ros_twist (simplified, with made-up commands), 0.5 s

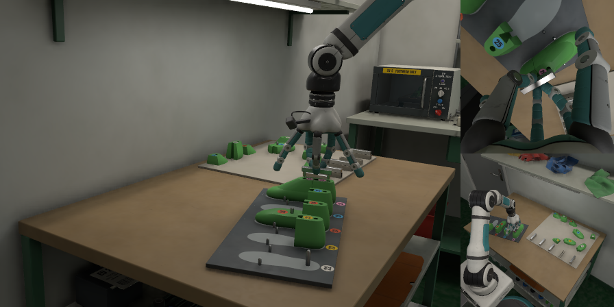R 547 271 95, 0 -2 -100, 29 -96 2, 11, tips 0 -14 147, 91 -30 145, 8 11 146, -8 11 146, -100 -32 140. Base. Camera 135 1314 385, 52 -82 -23, -84 -54 3

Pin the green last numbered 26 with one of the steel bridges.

twist: {linear: {x: -0.001, y: 0.000, z: -0.016}, angular: {x: 0.00, y: 0.00, z: 0.00}}
gripper: {position: 0.000}
thumb: {thumb_x: 0.000, thumb_y: 0.000, thumb_z: 0.000}
index: {index_x: 0.000, index_y: 0.000, index_z: 0.000}
middle: {middle_x: 0.000, middle_y: 0.000, middle_z: 0.000}
ring: {ring_x: 0.000, ring_y: 0.000, ring_z: 0.000}
little: {little_x: 0.000, little_y: 0.000, little_z: 0.000}
cmd_vel: {linear: {x: 0.000, y: 0.000}, angular: {z: 0.000}}
